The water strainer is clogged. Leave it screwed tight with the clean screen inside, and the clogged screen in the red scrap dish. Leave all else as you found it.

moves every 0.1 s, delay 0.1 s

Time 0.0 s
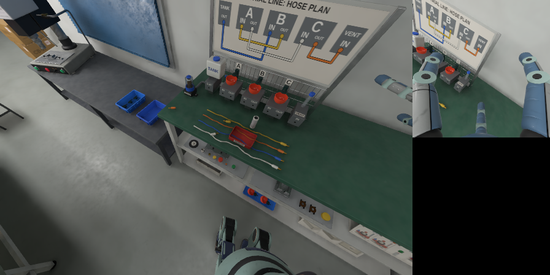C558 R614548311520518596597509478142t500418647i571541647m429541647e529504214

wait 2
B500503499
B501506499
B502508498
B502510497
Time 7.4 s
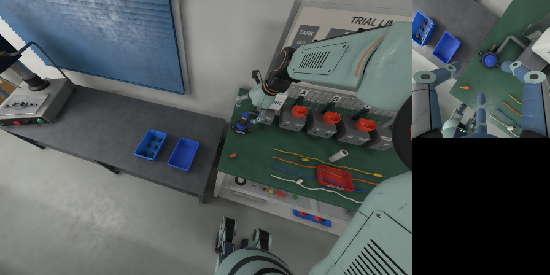C558 R545614359487597519595517475084t500450646i543525647m457525647e553520266

R499511521484513492500
R499508516488510493500
R499506512492507495500
R499503506496504497500
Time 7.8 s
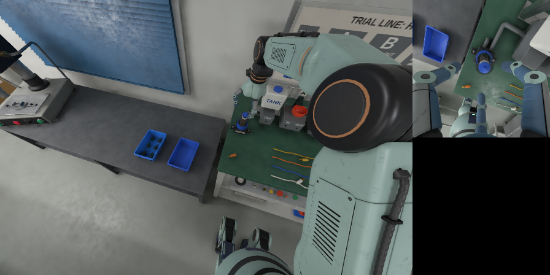C558 R545617365498600502591502460084t500450646i543525647m457525647e550531279

hold
hold
hold
hold
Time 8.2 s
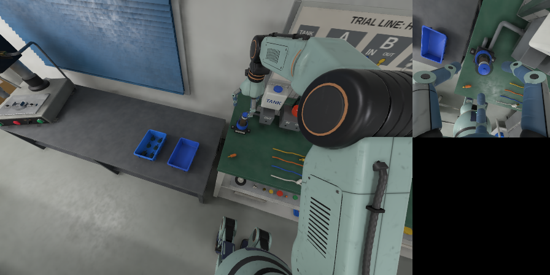C558 R545618366500600500591500458084t500450646i543525647m457525647e549534282

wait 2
R502510500t500505500i496498500m504498500
R504521499
R504528499t500505500i496498500m504498500
R503531499t500505500i496497500m504497500
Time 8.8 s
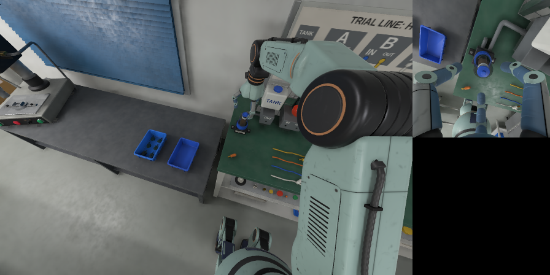C558 R546624366500600500591500457077t500455646i540523647m460524647e550536284

R502531499t500505500i496497500m504497500
R501529499t500505500i496497500m504497500
R500521500t500505500i495498500m505498500
R500515500t500505500i495498500m505498500
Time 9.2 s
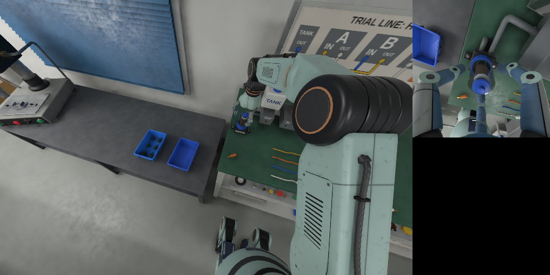C558 R547636366500600500591500458067t500460646i537521647m463521647e550539286

R500508500t500505500i495498500m505497500
Rt500505500i495497500m505497500
R500500500t500505500i495497500m505497500
Rt500505500i495497500m505497500
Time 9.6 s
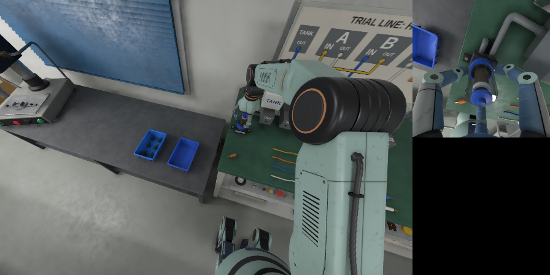C558 R547640366500600500591500458055t500466646i531518647m469518647e550540287

Rt500505500i495497500m505497500
Rt500505500i495497500m501500500
Rt500504499i494496498m507496498
Rt500514494i481489491m520488491
Rt500524489i470483483m532481483
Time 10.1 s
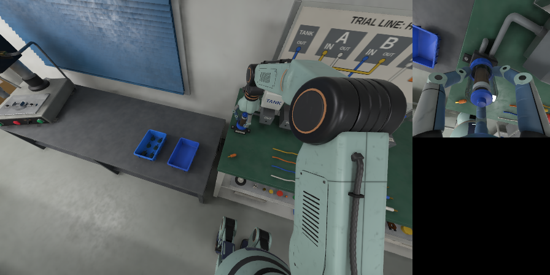C558 R547640366500600500591500458045t500471647i526515647m472516647e550540287

Rt500527487i467481480m534480479
R500499500500499500500m534481480
R500499500500494500500
R500499500500487500500t500525488
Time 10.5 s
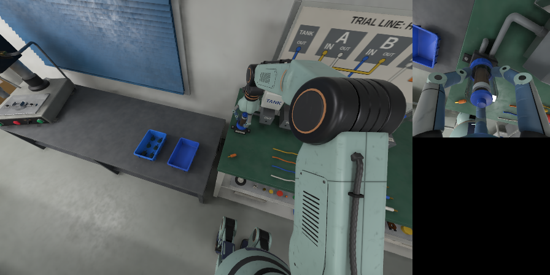C558 R547640366500600500591500459043t500472646i525515646m473515646e550540287

R500499500500479500500i469481481
R500499499500469500500i471479481m536485480
R500499499500458500500
R500499499500448500500
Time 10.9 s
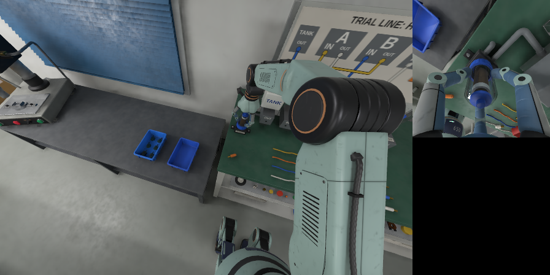C558 R547640366500600500600500505043t500472646i523516646m471514646e550541287

R500499499500444500500
R501499500500444500500
R501499500500444500500
R501499501500443500500
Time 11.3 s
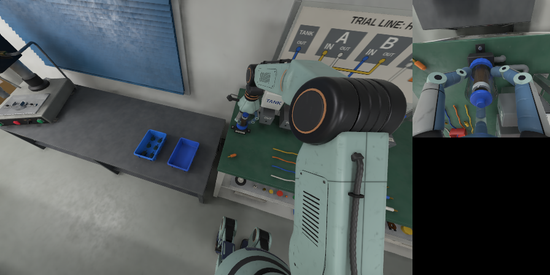C558 R547640366500600500563500578043t500471646i525514646m473515646e550540287

R501499501500443500500
R500499501500445500500
R500499501500444500500
R500499501500444500500
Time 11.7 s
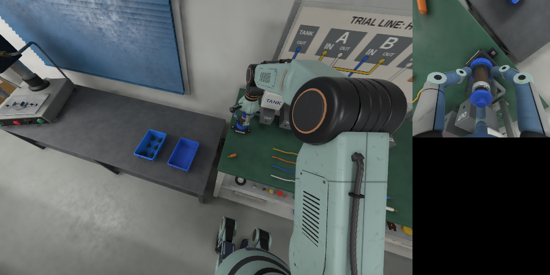C558 R547640365500600500494500600043t500471646i525514646m473515646e550540287

R500499502501444500500
R500499502501444500500
R500499501500444500500
R500499501500444500500t500527488i467484481m533483482
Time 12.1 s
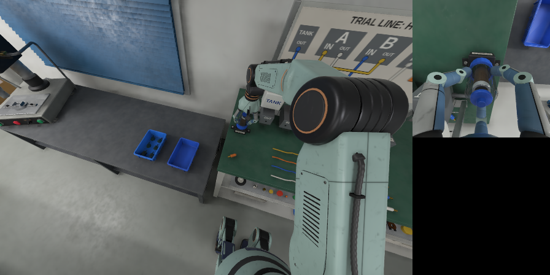C558 R547640366500600500421500561043t500471646i526513646m474515646e550540287

R499499501500444500500
R499499501500444500500
R499499501500444500500
R499499501501444501500
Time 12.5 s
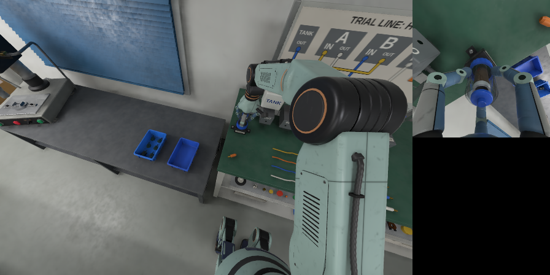C558 R547640366500600499402500482043t500471646i526514646m474515646e550540287

R499499501501443501500
R499499501500445500500
R499499501500454500500
R499499500500464500500
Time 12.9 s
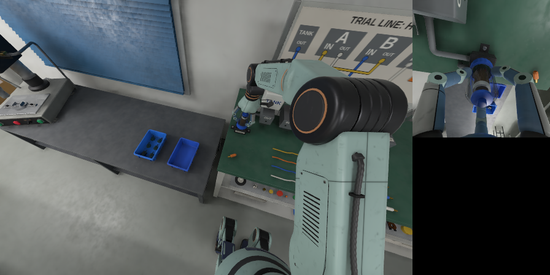C558 R547639366500600500447500415043t500472646i526514646m474515646e550540287

R499499500500479500500
hold
hold
hold
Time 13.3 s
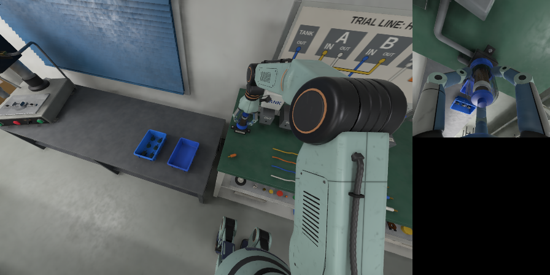C558 R547639366500600500471500404043t500472646i526514646m474516646e550540287

Rt500513495i482491493m518490493
R499499500500501500500t500501500i499500500m501500500
R499499500500504500500t500498500i502501500m498501500
R499500499500508500500t500496500i503502500m496502500
R499500499500521500500t500494500i504503500m495502500
R500500499500536500500t500493500i504504500m496502500
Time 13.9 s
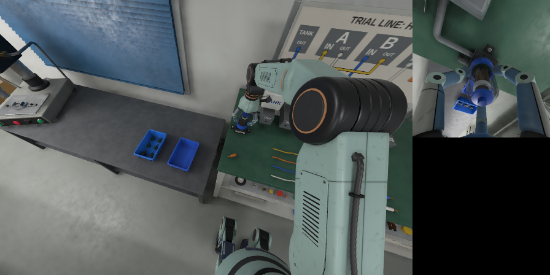C558 R547639366500600500465500406049t500469646i529515647m472517647e550540287

R500500500500547500500t500496500i502502500m498501500
R500500500500553500500
R500500500500555500500
R500500500500556500500
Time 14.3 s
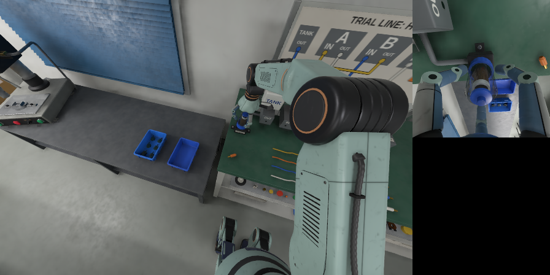C558 R547639366500600500410500456058t500463646i532518647m468519647e550540287

R500500500500556500500
R500500500500556500500
R500500500500556500500
R500500500500556500500
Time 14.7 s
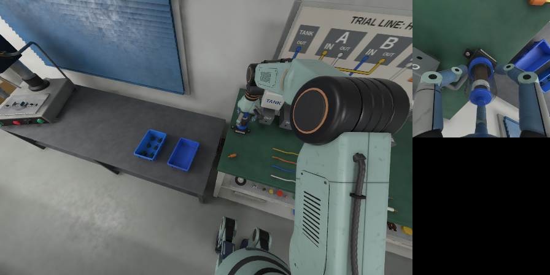C558 R547639366500600500404500528058t500463646i532518647m468519647e550540287

R500500500500555500500
R500500500500556500500
R500500500500556501500
R500500500500556501500
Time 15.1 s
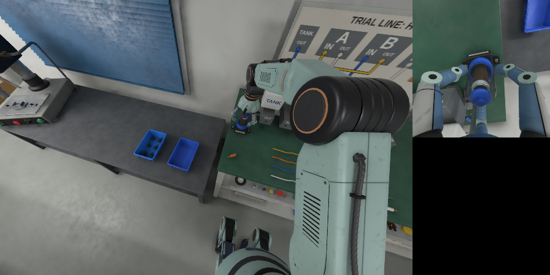C558 R547639366500600500458500591058t500463646i532518647m468519647e550540287

R501500500500555500500
R500501500500556500500
R500500500500556500500
R500500500500555500500
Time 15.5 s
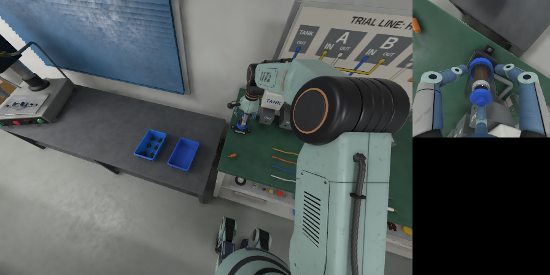C558 R547639366500600500540500592058t500463646i532518647m468519647e550540287

R500500500500556500500
R500500500500555500500
R500500500500555500500
R500500500500554500500
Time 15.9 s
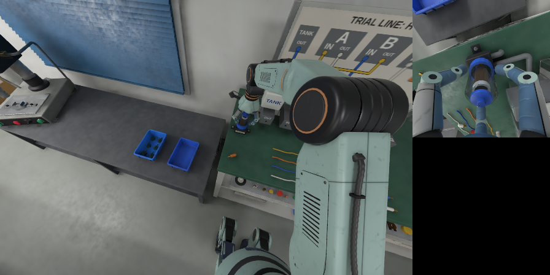C558 R547639366500600500595500531058t500463646i532518647m468519647e550540287

R500500500500547500500
R500500500500536500500
R500500500500521500500
R500500500500507500500
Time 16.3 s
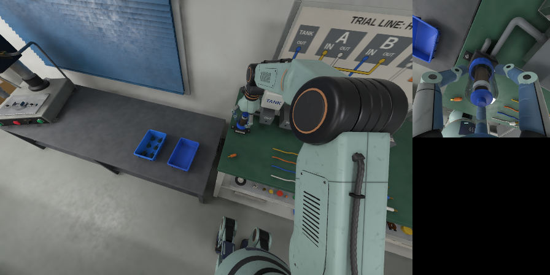C558 R547639366500600500593500462058t500463646i532518647m468519647e550540287

hold
hold
Rt500505500i495497500m505497500
hold
R500500500500499500500i495497500m505497500
